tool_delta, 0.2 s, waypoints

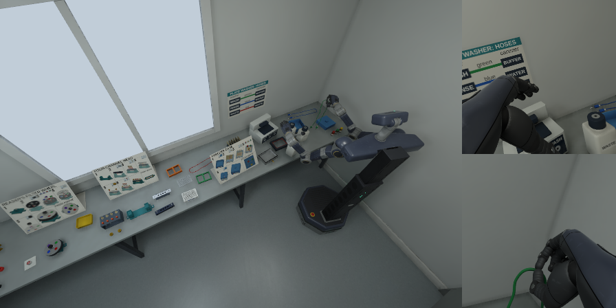R 872 1182 1508, -20 67 72, 25 -67 70, 0, tips 18 37 107, 20 51 108, 7 44 68, -10 42 60, -22 40 55. L 481 1258 1228, 23 72 65, 34 57 -75, 96, tips 15 12 123, 21 -106 124, 4 -106 125, -13 -107 122, -28 -104 102. Base. Camera 1580, -1 80 60, 100 1 0

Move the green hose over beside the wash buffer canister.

R475478495500500500500t500503499i500497498m500500500r500500499l501500499 L500500500500500500500 B500500500
